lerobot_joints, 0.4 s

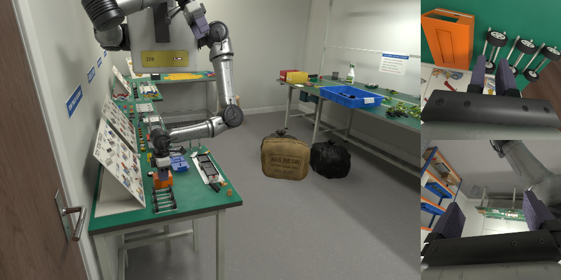R joints 103 -10 -64 122 89 -92 32, 207 166 647, 16 43 -89, -95 -16 -25, 94. L joints 25 12 -70 90 27 -89 -4, 346 -13 82, 0 0 -100, 94 33 0, 19. Torso joints 566. Base. Camera 1332 155 674, -92 3 -40, 4 100 -1
{"right_j1.pos": 102.7, "right_j2.pos": -10.0, "right_j3.pos": -64.0, "right_j4.pos": 122.0, "right_j5.pos": 88.6, "right_j6.pos": -91.6, "right_j7.pos": 31.7, "right_grip.pos": 100, "left_j1.pos": 25.0, "left_j2.pos": 11.7, "left_j3.pos": -70.2, "left_j4.pos": 90.3, "left_j5.pos": 27.3, "left_j6.pos": -88.6, "left_j7.pos": -3.5, "left_grip.pos": 21, "t1.pos": 566.1, "forward.pos": 0.0, "left.pos": 0.0, "turn_left.pos": 0.0}

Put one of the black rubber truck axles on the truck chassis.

{"right_j1.pos": 102.6, "right_j2.pos": -10.0, "right_j3.pos": -64.0, "right_j4.pos": 122.1, "right_j5.pos": 88.6, "right_j6.pos": -91.6, "right_j7.pos": 31.7, "right_grip.pos": 100, "left_j1.pos": 26.3, "left_j2.pos": 9.8, "left_j3.pos": -71.5, "left_j4.pos": 85.6, "left_j5.pos": 28.0, "left_j6.pos": -85.9, "left_j7.pos": -8.2, "left_grip.pos": 20, "t1.pos": 566.1, "forward.pos": -0.2, "left.pos": -0.1, "turn_left.pos": 0.0}
